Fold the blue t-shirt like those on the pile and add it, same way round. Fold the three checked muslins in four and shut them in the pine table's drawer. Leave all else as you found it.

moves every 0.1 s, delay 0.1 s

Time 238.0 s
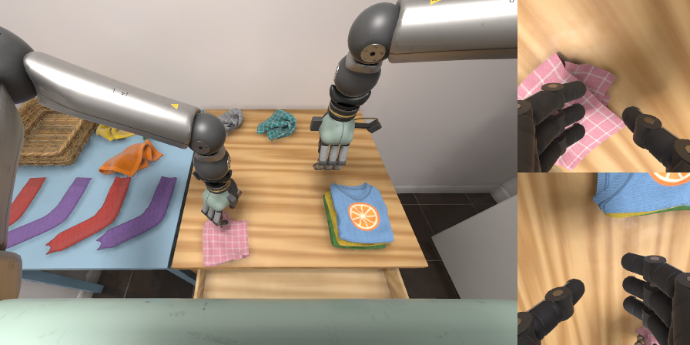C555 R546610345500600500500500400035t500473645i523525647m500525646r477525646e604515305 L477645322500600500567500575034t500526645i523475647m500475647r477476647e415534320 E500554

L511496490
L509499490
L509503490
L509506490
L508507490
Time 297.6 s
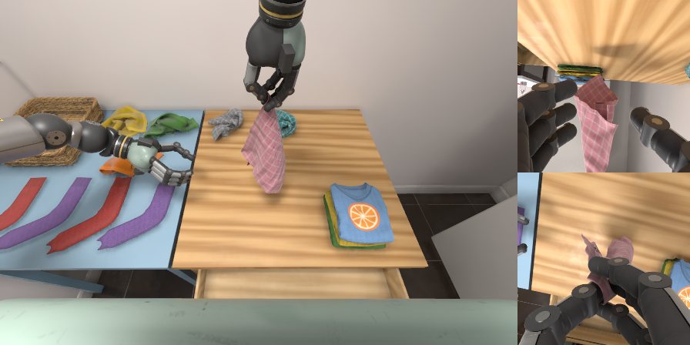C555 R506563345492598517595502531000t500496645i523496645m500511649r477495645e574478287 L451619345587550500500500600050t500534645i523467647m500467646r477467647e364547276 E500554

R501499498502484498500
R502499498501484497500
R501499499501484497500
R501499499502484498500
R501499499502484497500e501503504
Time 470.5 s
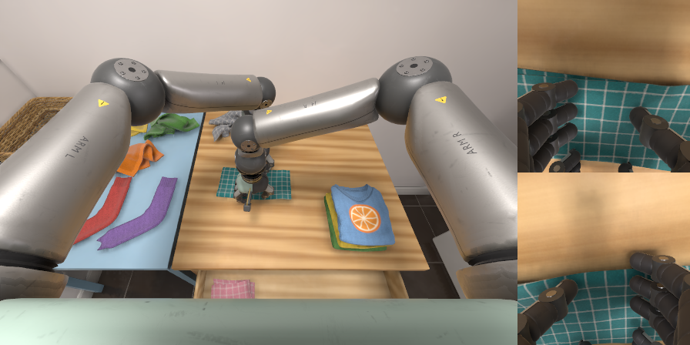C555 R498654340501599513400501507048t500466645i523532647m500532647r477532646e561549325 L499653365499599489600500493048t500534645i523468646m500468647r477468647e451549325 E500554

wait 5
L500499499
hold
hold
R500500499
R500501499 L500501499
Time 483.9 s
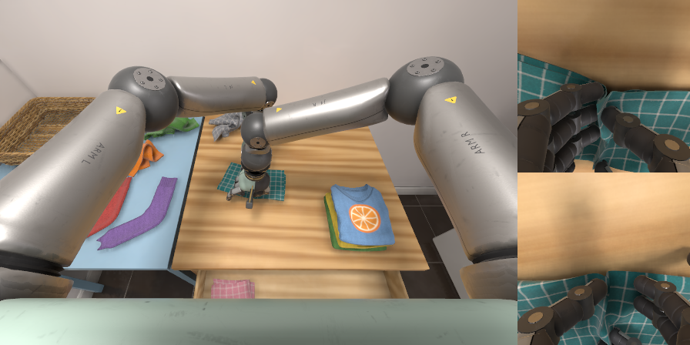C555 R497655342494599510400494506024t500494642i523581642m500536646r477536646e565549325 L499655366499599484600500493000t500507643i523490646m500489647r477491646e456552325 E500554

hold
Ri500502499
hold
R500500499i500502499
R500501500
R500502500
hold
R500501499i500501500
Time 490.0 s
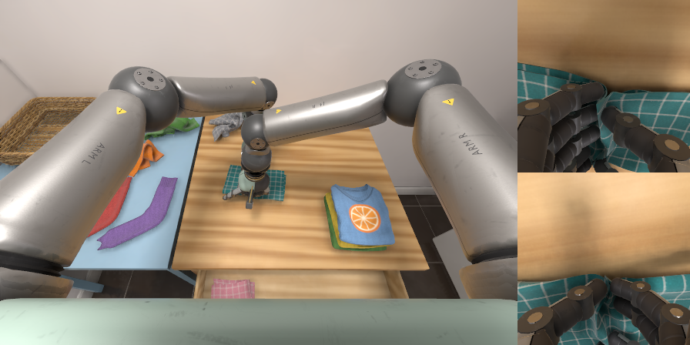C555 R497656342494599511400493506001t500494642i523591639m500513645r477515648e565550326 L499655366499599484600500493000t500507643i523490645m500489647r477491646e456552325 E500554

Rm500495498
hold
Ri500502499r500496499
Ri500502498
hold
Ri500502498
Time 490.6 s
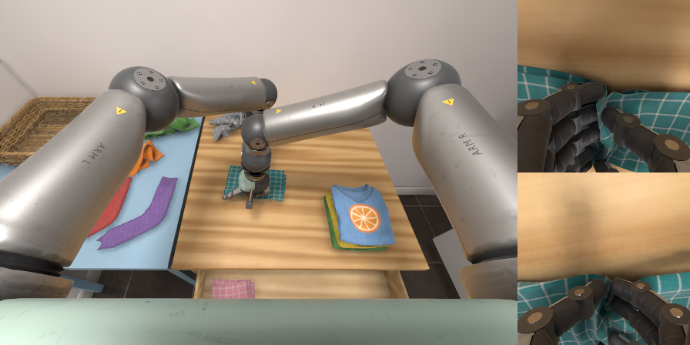C555 R497656342494599510400493506001t500494642i523592638m500513645r477512647e565550326 L499655366499599484600500493000t500507643i523490645m500489647r477491646e456552325 E500554

Ri500502498
Ri500502498
hold
Ri500502499
hold
Rt500493502m500500501
hold
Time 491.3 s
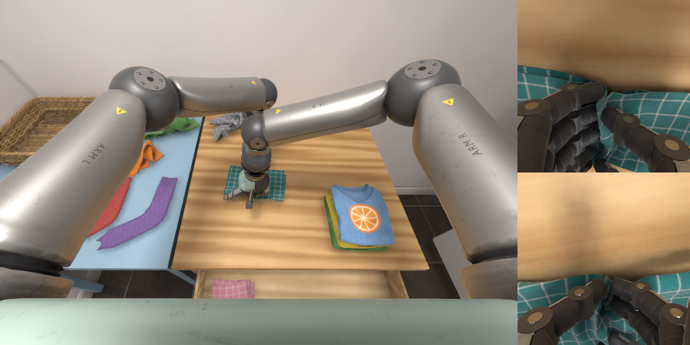C555 R497656342494599510400493506001t500494642i523589640m500513645r477512647e565550326 L499655366499599484600500493000t500507643i523490645m500489647r477491646e456552325 E500554

Rt500493502i500502498
Rt500492502m500501501
hold
Rt500493503i500502499
Rm500501501
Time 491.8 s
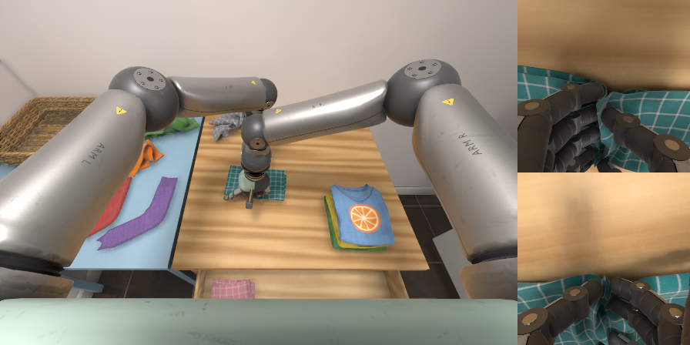C555 R497656342494599510400493506006t500490642i523587641m500513646r477511647e565550326 L499655366499599484600500493000t500507643i523490645m500489647r477491646e456552325 E500554

Ri500502499
Ri500502499
Ri500502498
hold
hold
R500499499i500502498e497496500
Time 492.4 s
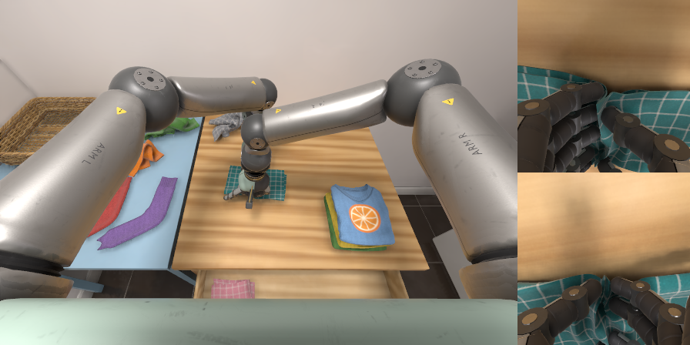C555 R497656342494599510400493506007t500489643i523587641m500514646r477511647e565549326 L499655366499599484600500493000t500507643i523491645m500489647r477491646e456552325 E500554

Ri500502499e492485500
Re487478499
R500501499i500502499e487479499
R500500499i500502499e486480498
R501499499i500502499
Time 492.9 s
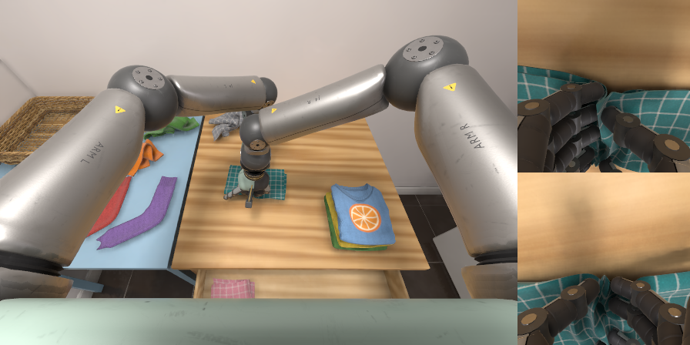C555 R497655342495599510400494506009t500487644i523587641m500514647r477510647e560541325 L499655366499599484600500493000t500507643i523490646m500489647r477491646e456552325 E500554

R501496497
R501493497500500499500i500502499 L500500499
R500491497501500498500i500502499
R498491496501500497500i500502499
R498491496501501497500t500499500i500502499
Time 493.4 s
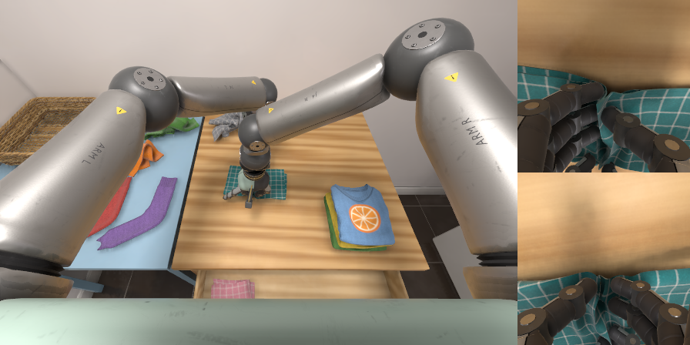C555 R497653341496599511400495506012t500485645i523589640m500514647r477510647e558536324 L499655366499599484600500493000t500507643i523490645m500489647r477491646e456552325 E500554

R499492497501501497500
R500495498i500502499
hold
R500499499i500502499
L500499499
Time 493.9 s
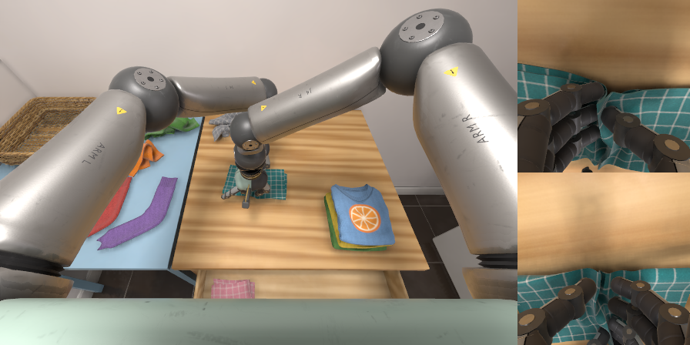C555 R497650340500599512400499507013t500484645i523591639m500514647r477510647e555534324 L499655366499599484600500493000t500507643i523491645m500489647r477491646e456552325 E500554

hold
Ri500502499
hold
Ri500502499
Rt500496499m500502499r500502499
hold
Ri500502499m500502500r500506502
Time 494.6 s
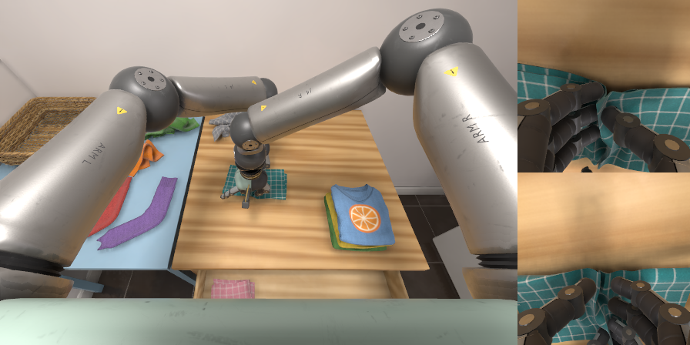C555 R496650340500599512400499507013t500484645i523593637m500514647r477510647e555534324 L499655366499599484600500493000t500507643i523490646m500489647r477491646e456552325 E500554

Rt500495500i500502498m500503500r500506502
Rt500494501m500503500r500506502
Rt500494501i500502499m500503500r500506502
Rt500494500i500502498m500503500r500506501
Rt500494500i500502498m500504500r500506501
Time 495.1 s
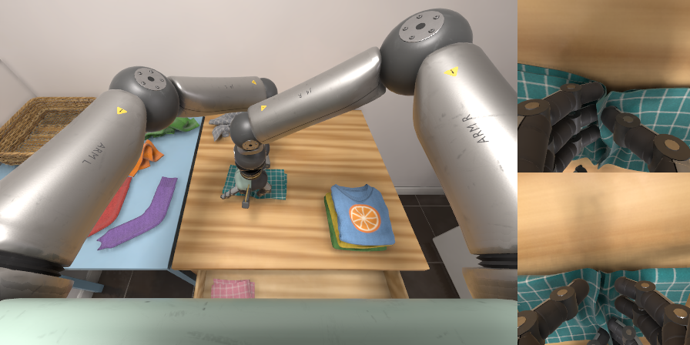C555 R496650340500599512400499507024t500476645i523593637m500518646r477518648e555534324 L499655366499599484600500493000t500507643i523490646m500489647r477491646e456552325 E500554

Rt500494500i500502498r500506501
Ri500499500m500504500r500506501
Ri500498501m500504500r500506501
Rm500504501r500506501
Ri500499501m500504501r500506501
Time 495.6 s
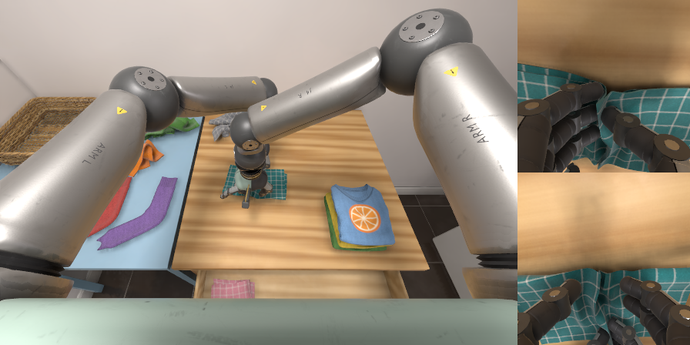C555 R496650340500599512400499507036t500470645i523594636m500523646r477526650e555534324 L499655366499599484600500493000t500507643i523490646m500489647r477491646e456552325 E500554

Rt500498501m500505501r500507501
Rt500491503i500502499m500513503r500515501
Rt500473504i500506496m500528503r500539497
Rt500463501i500508494m500534501r500553489
Rt500465498i500507494m500532498r500553480
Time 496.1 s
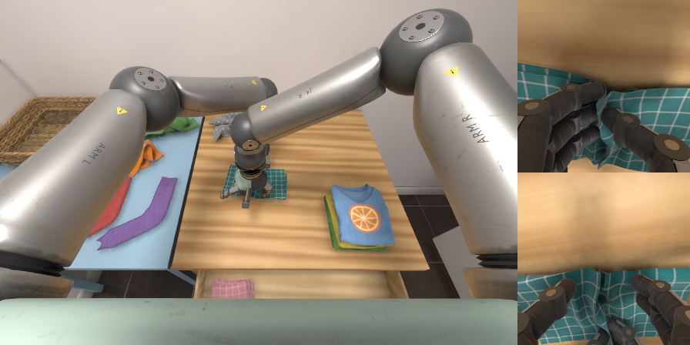C555 R496650340500599512400499507060t500461648i523596635m500538650r477546652e555534324 L499655366499599484600500493000t500507643i523490646m500489647r477491646e456552325 E500554

Rt500476496m500521497r500530485
Rm500513497r500515490
Rt500493497i500503497m500507498r500510492
hold
R500500500t500501499i500503497m500498499
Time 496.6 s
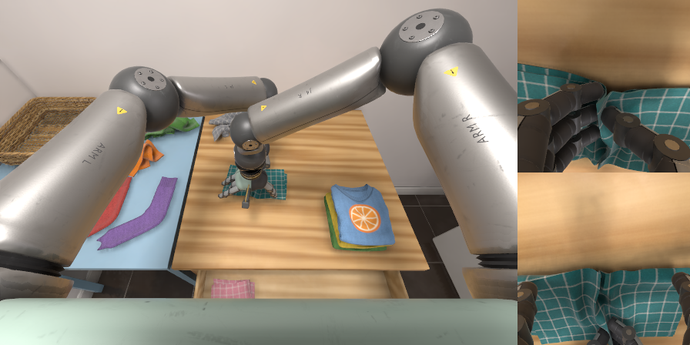C555 R496650340500599512400499507126t500427646i523600632m500571648r477597634e555534324 L499655366499599484600500493000t500507643i523490646m500489647r477491646e456552325 E500554

R500501502501501500500t500505500m500494500e494498499
R500502503501502499500t500508500m500491500r500502498e492497499
R500502504501502499500t500510500m500490500e491498499
R500502503501502499500t500510499i500503497m500490499e493498499
Rt500508499m500489499e495499499
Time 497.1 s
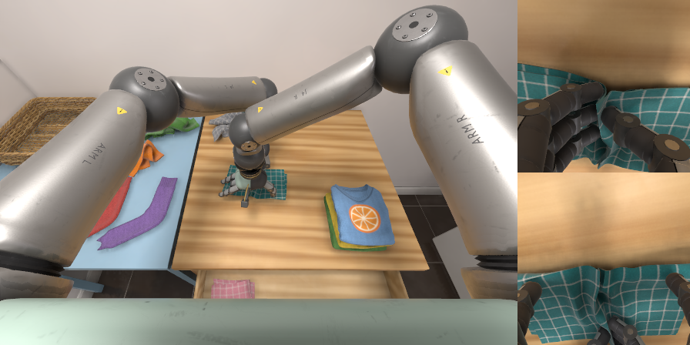C555 R496651342501599513400500509116t500432645i523599632m500566647r477601631e552533323 L499655366499599484600500493000t500507643i523490646m500489647r477491646e456552325 E500554

R500500500t500507500m500489500
Rt500506500m500489500
Rt500507500m500489500
Rt500508500m500489500
Rt500508500m500489500
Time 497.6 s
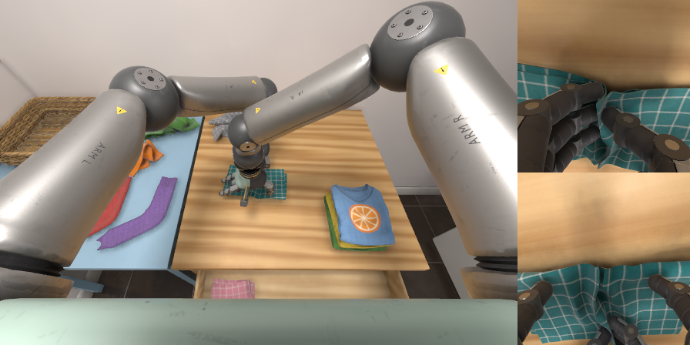C555 R496651343502599513401500511086t500443645i523599632m500547646r477600631e551532323 L499654366499599484600500493000t500507643i523490646m500489647r477491646e456552325 E500554

Rt500509500m500488500
Rt500509500m500488500
Rt500509500m500488500
Rt500509500m500488500
Rt500509500m500489500
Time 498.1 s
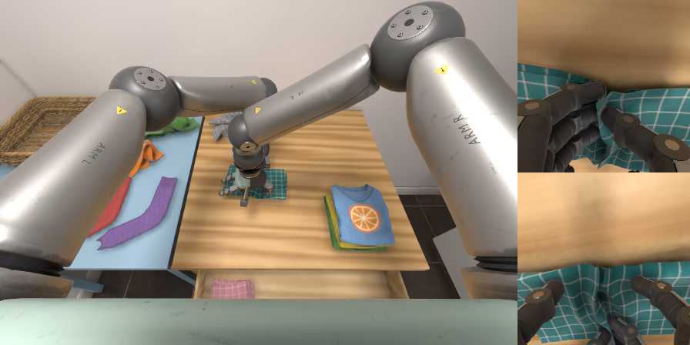C555 R496651343502599513401500511058t500455645i523599632m500530647r477600631e551532323 L499654366499599484600500493000t500507643i523490646m500489647r477491646e456552325 E500554

Rt500510500m500495500
Rt500511500m500496500
Rt500512500
Rt500512499
Rt500502499m500497499
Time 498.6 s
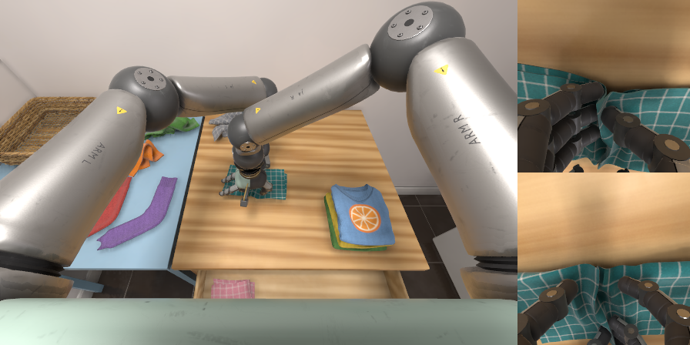C555 R496651343502599513401500511034t500468645i523599632m500520647r477600631e551532323 L499654366499599484600500493000t500507643i523490646m500489647r477491646e456552325 E500554

Rt500504499i500502498m500492498r500501499
Ri500504497m500500501r500502498
Rt500504500m500502501
Rt500504500r500503497
Rt500499500m500501500
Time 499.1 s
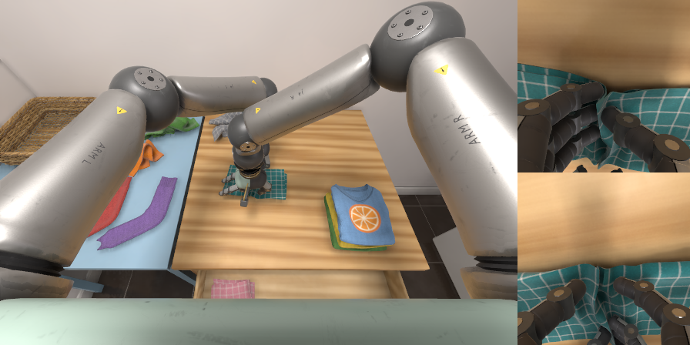C555 R496651343502599513401500511025t500475645i523601631m500518647r477599632e551532323 L499654366499599484600500493000t500507643i523490646m500489647r477491646e456552325 E500554

Rt500502499i500499500m500495498r500502498
Rt500502501i500500499m500501500r500503497
Rt500502500i500501500m500498499
Rt500504499i500499502m500494498r500502498
Rt500501500i500501500m500502500r500504496
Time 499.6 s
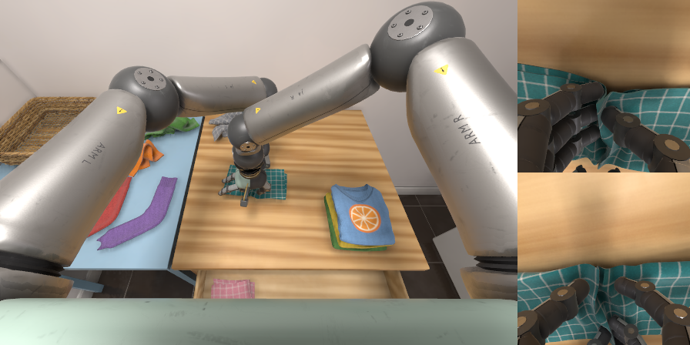C555 R496651343502599513401500511022t500478645i523602629m500517646r477599633e551532323 L499654366499599484600500493000t500507643i523490646m500489647r477491646e456552325 E500554

Rr500504496
Ri500501499r500504496
R500500499
R500503499m500501501
R499506499501500501500i500502498
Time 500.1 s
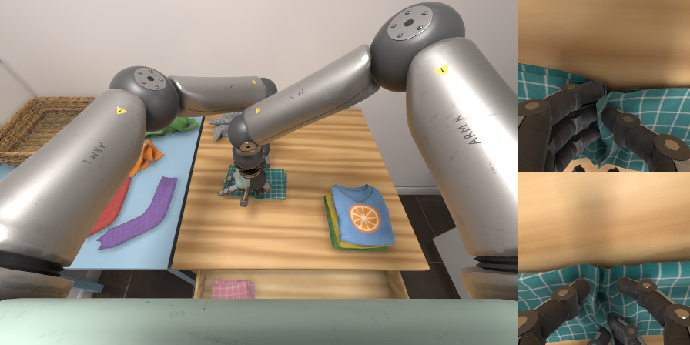C555 R496652343502599514401500511023t500478645i523601631m500519646r477598634e551532323 L499654366499599484600500493000t500507643i523490646m500489647r477491646e456552325 E500554

R498507499
R499506499r500504496
R499503500
hold
hold
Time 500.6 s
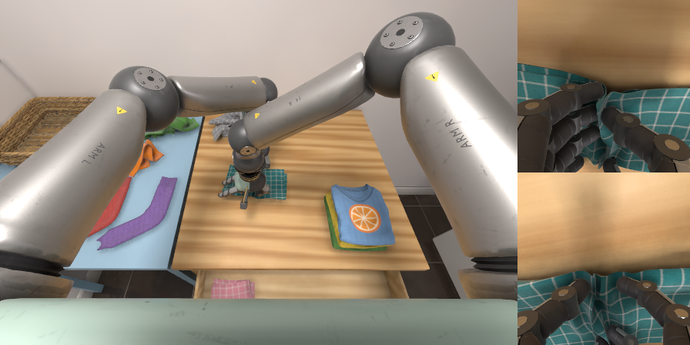C555 R496655343501599514401500511023t500478645i523601631m500520647r477597634e550535324 L499654366499599484600500493000t500507643i523490646m500489647r477491646e456552325 E500554

hold
R501500499r500504497
hold
R500501499
R500502499r500504496
R500502499
R500502499r500504497
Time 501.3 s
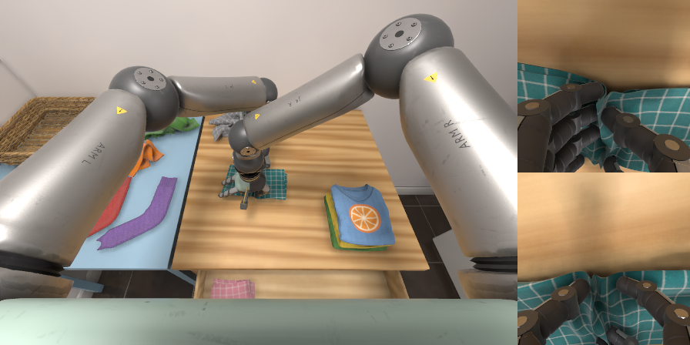C555 R496655343501599514401500511023t500478645i523601631m500519647r477600632e550535324 L499654366499599484600500493000t500507643i523490646m500489647r477491646e456552325 E500554

Rr500503498
Rr500504497
Rt500501501r500501499
hold
R500501499
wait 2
R500502499500500501500t500498500m500502500
R500502499500499503500t500493500m500506500
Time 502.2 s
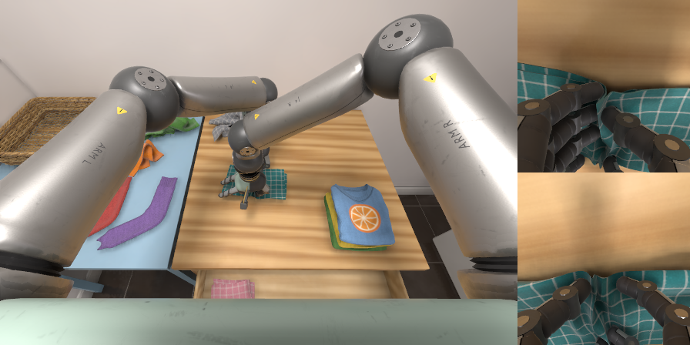C555 R496655343501599514401500511023t500479645i523601631m500519647r477602629e550535324 L499654366499599484600500493000t500507643i523490646m500489647r477491646e456552325 E500554

R500501499500499504500t500488500m500509500
Rt500484500m500511500
Rt500480500m500511500
R501502499t500482499
Rt500485499
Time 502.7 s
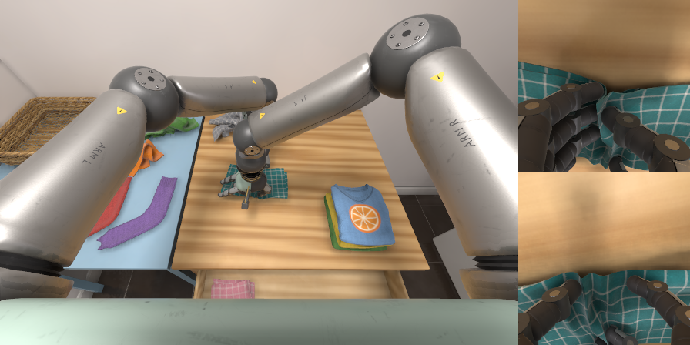C555 R496655343498599514401496510045t500468645i523601631m500531647r477602629e553535324 L499654366499599484600500493000t500507643i523490646m500489647r477491646e456552325 E500554

hold
Rt500492500i500501499m500499500
Rt500504501m500494499r500499501
Rt500511501i500498502m500488498r500496503
Rt500514500i500495504m500486497r500494505
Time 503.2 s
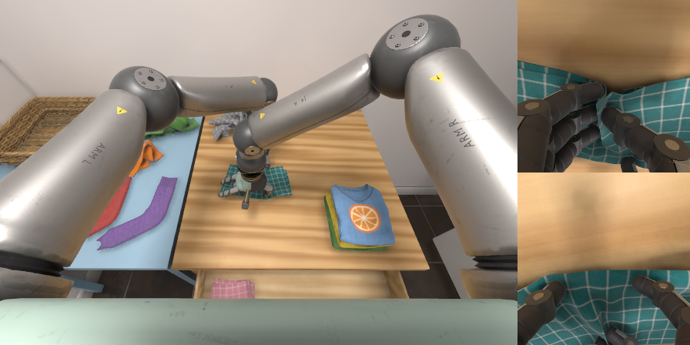C555 R496655343498599514401497510060t500455644i523601631m500533647r477602629e553535324 L499654366499599484600500493000t500507643i523490646m500489647r477491646e456552325 E500554

Ri500493506m500490498r500494505
Ri500493506m500496500r500494505
Rt500506500i500494504r500494505
Ri500498501m500501501r500494504
Ri500502498m500501501r500499500
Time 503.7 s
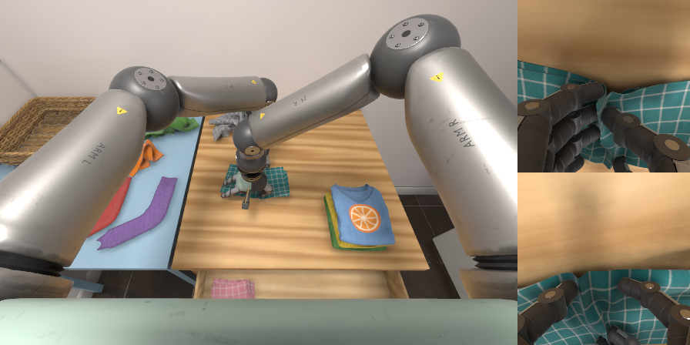C555 R496655343498599514401497510035t500468644i523592638m500521645r477594636e553535324 L499654366499599484600500493000t500507643i523490646m500489647r477491646e456552325 E500554

Rt500502501i500507495r500503498
Ri500509494m500501501r500502498
Ri500509493r500502498
R499502499r500502498
Rt500503500m500497499r500504497
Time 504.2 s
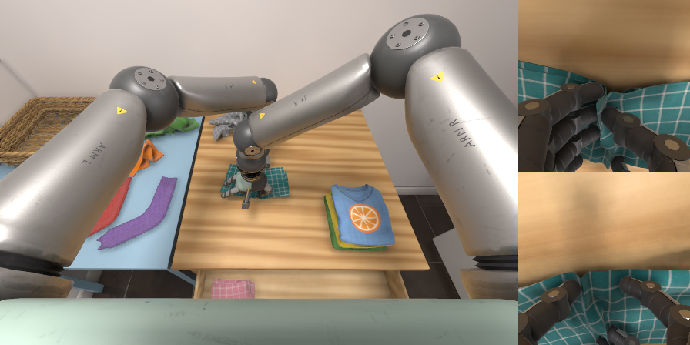C555 R496655343498599514401497510035t500469644i523595636m500522646r477593637e553535324 L499654366499599484600500493000t500507643i523490646m500489647r477491646e456552325 E500554

Rt500507499i500498501m500491498r500500501
Rt500509498i500494505m500488496r500494504
R499501498t500509498i500494505m500490497
Rt500508499i500493505m500493498r500493504
R500501499t500506499i500496503m500495499r500493504
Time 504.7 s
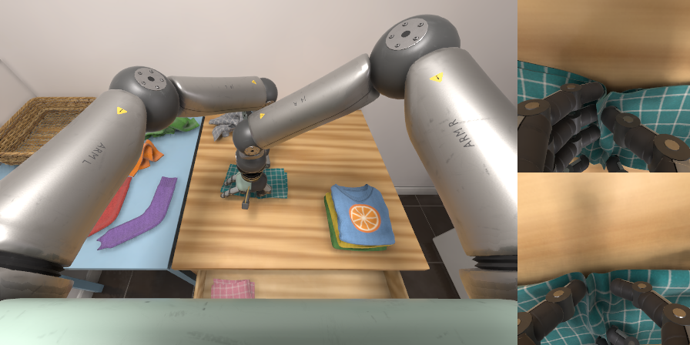C555 R496655343498599514401497510018t500476643i523594637m500512643r477591638e553535324 L499654366499599484600500493000t500507643i523490646m500489647r477491646e456552325 E500554

Rt500505500m500496500r500493504
Rt500504500i500497502m500496500r500493504
R500501499t500504500i500499501m500496500r500493504
Rt500504500
Rt500505499m500496499
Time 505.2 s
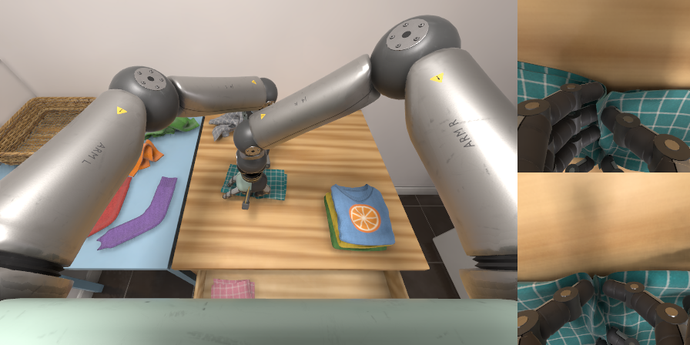C555 R496656343498599514401496510006t500483642i523589640m500506643r477581644e553536324 L499654366499599484600500493000t500507643i523490646m500489647r477491646e456552325 E500554

Rt500504500m500496499
Rt500504500
Rm500496499
R499502500t500504499m500495499
Rt500505499
R500501499
Rm500494498
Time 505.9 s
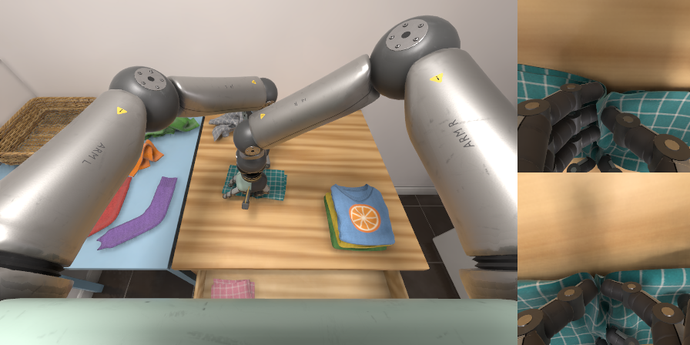C555 R496656343498599514401496510002t500485643i523588641m500505644r477578645e553536324 L499655366499599484600500493000t500507643i523490646m500489647r477491646e456552325 E500554

Rt500505499
hold
hold
Rt500506498m500493497
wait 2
R499498499500500499500 L499496498
R499494499501500498500e500504501 L499492498500501500500
R500492499501499498500e502504501 L500491499
R500491499500499498500e500501500 L500491499500501500500
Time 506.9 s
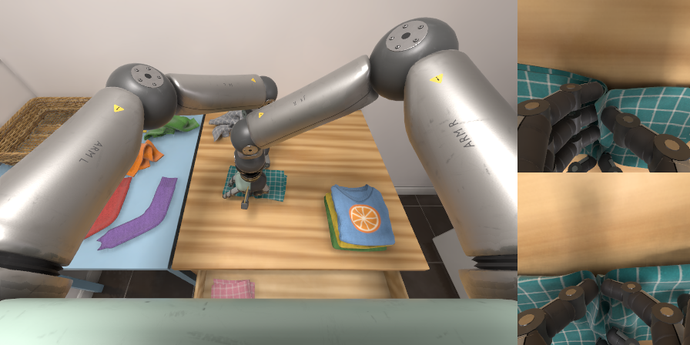C555 R496655343500599515400498510001t500486643i523588641m500505644r477578645e553536324 L499653365499599484600500492000t500507643i523490646m500489647r477491646e456551325 E500554

R500490499 L500491498
R500490499501500499500 L500490499
R500491499 L500490499
R499491499 L500491498
R500491499501500500500 L500491498
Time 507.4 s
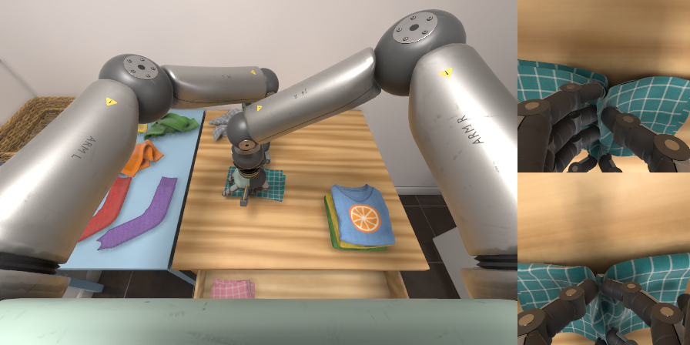C555 R496649343501599516400500509001t500486643i523588641m500505644r477578645e553534324 L499648366499599484600500491000t500507643i523490646m500489647r477491646e455547325 E500554

R500491499 L500491498499500500500
R500491499 L500491499
R500492498 L500491499
R500494498
R500497499 L499498498
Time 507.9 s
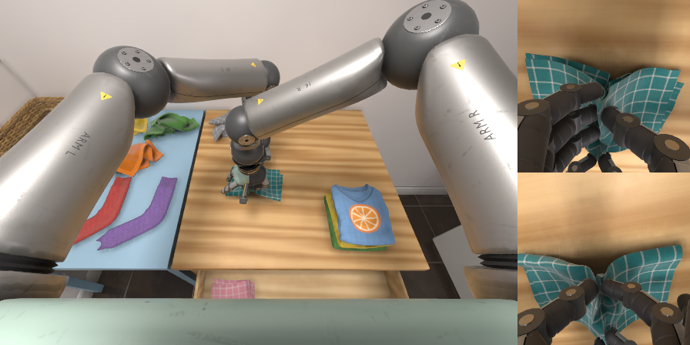C555 R496645343501599516400500509001t500486643i523588641m500505644r477578645e554531323 L499643366499599483600500491000t500507643i523490646m500489647r477491646e455545325 E500554

hold
hold
R500503499 L500502498
R500506499 L500504498501500500500
R500507499 L500505498
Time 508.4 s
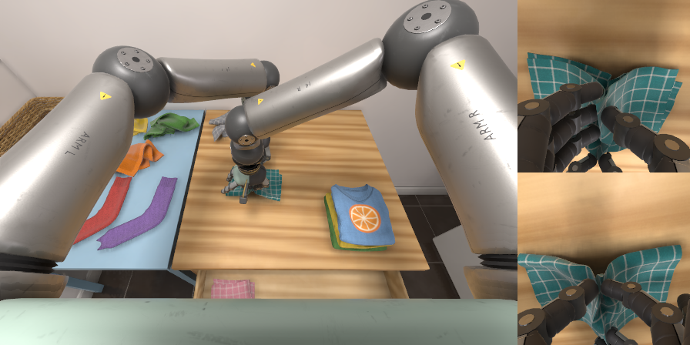C555 R496646343501599516400500509001t500486643i523588641m500505644r477578645e554531323 L499644365499599483600500491000t500507643i523490646m500489647r477491646e455545325 E500554

R500507499 L501504498502500500500
R500507499 L501504498
R501506499501500500500 L500505498
R501506499 L500505498501500500500
R500507498 L500504498
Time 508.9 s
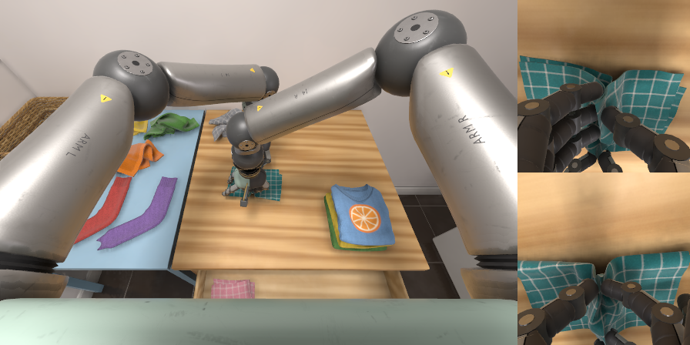C555 R496650343502599517400500509001t500486643i523588641m500505644r477578645e554534324 L499647365499599485600500491000t500507643i523490646m500489647r477491646e454546325 E500554

R500507498 L500504498502500500500
R500506499 L500504498
R500503500 L500502498
hold
hold
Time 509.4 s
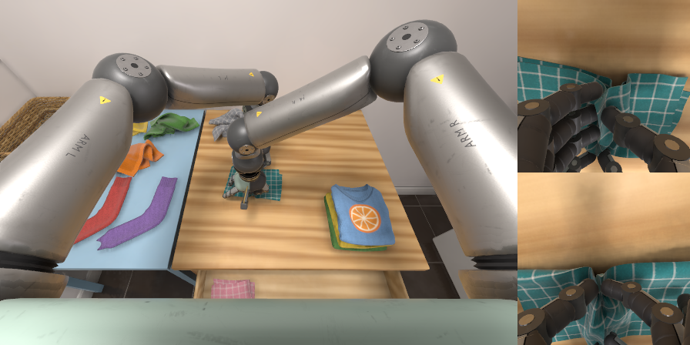C555 R496653343501599517400500509001t500486643i523588641m500505644r477578645e553537324 L500649365499599487600500491000t500507643i523490646m500489647r477491646e453547325 E500554

hold
Lt500510502i500497500m500497499r500496500
Lt500516502i500493500m500493499r500493500
Lt500521502i500490500m500488499r500490500
Lt500513501m500490500r500491500
Lt500505500m500495500
Lm500499501
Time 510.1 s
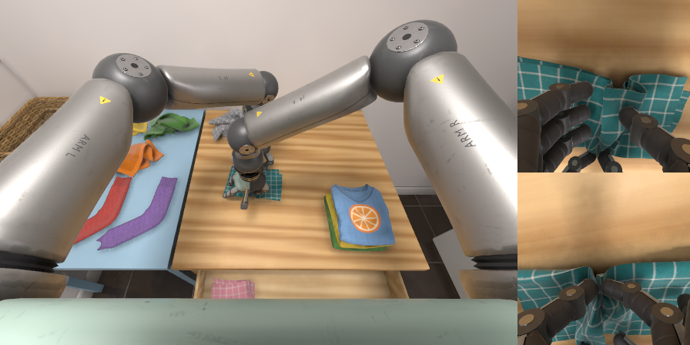C555 R496653343501599517400500509001t500486643i523588641m500505644r477578645e553537324 L500649365499599487600500491027t500524645i523480646m500479646r477481646e453547325 E500554

Lt500499500
Lt500499500
hold
Lt500499500
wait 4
L502497498
L504494497499500500500
L504493497
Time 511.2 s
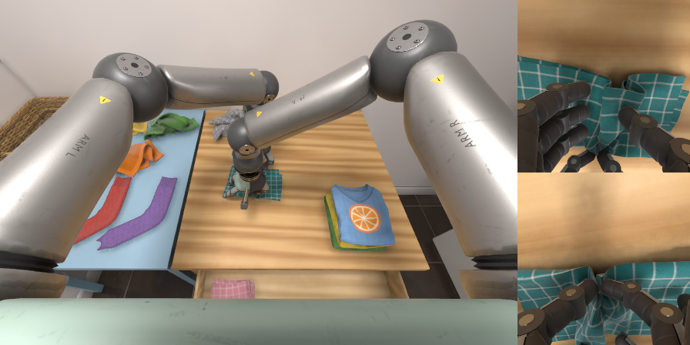C555 R496653343501599517400500509001t500486643i523588641m500505644r477578645e553537324 L500649365499599487600500491026t500523645i523479646m500479647r477479646e453547325 E500554

L503494498499501500500
L502496498
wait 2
Li500499501
Lt500508503i500487503m500492502r500489503
Lt500525505i500466504m500475504r500463504
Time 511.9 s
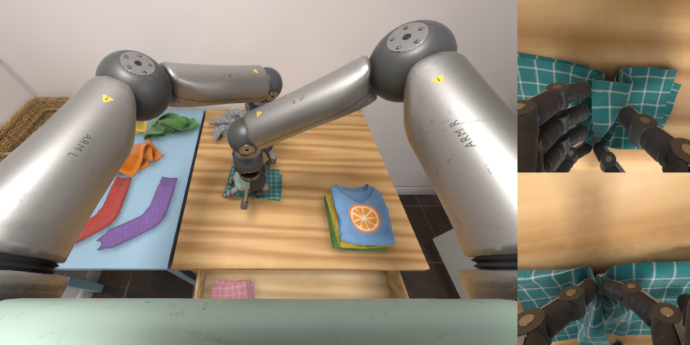C555 R496653343501599517400500509001t500486643i523588641m500505644r477578645e553537324 L501647364499599485600500490026t500523645i523479646m500479647r477479646e455546325 E500554

Lt500538503i500439494m500458502r500436493
Lt500544499i500441487m500456498r500433481
Lt500532496i500451478
Lm500485496
Lt500510496i500486490r500491492
